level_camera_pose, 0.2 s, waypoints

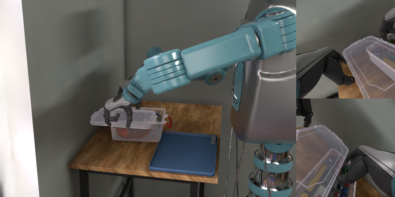R -71 477 1410, -1 100 1, -99 -1 16, 32, tips 15 14 124, 15 79 125, 6 44 74. L -100 478 1225, 5 95 30, 99 0 -15, 32, tips 15 -14 124, 15 -79 125, 6 -44 75. Base. Camera 598, 0 30 95, 100 -1 0
R482619602499600501401499516032t500500500i500500500m500500500 L475619556505595530599500485032t500500500i500500500m500500500 B500500500

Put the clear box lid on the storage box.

R487619612500600500401500513033t503500500i501500500 L480619567504595531599500487033t505501500m500501499
